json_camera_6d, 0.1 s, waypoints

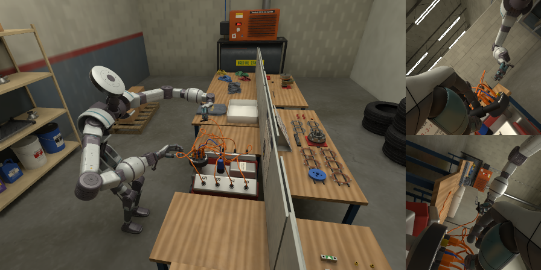R -167 129 1629, 99 8 12, -5 -63 77, 22, tips 21 37 153, 33 80 154, 9 79 154. L 29 -145 1933, 7 98 -16, 35 13 93, 12, tips 22 -42 152, 34 -76 154, 9 -73 154. Base. Camera 1148, -4 -85 -52
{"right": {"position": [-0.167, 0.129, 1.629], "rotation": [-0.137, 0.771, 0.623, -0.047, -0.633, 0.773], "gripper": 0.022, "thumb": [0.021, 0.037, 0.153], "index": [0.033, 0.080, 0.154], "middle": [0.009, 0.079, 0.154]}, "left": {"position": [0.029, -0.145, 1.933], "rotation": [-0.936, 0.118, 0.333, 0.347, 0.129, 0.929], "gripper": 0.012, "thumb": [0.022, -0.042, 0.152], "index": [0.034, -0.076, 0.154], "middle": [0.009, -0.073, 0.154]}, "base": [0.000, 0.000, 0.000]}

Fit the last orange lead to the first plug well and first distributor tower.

{"right": {"position": [-0.166, 0.129, 1.630], "rotation": [-0.135, 0.765, 0.630, -0.042, -0.640, 0.767], "gripper": 0.022, "thumb": [0.021, 0.037, 0.153], "index": [0.033, 0.079, 0.154], "middle": [0.009, 0.080, 0.154]}, "left": {"position": [0.027, -0.196, 1.902], "rotation": [-0.949, 0.232, 0.213, 0.282, 0.320, 0.904], "gripper": 0.000, "thumb": [0.026, -0.074, 0.139], "index": [0.031, -0.059, 0.148], "middle": [0.008, -0.059, 0.147]}, "base": [0.000, 0.000, 0.000]}
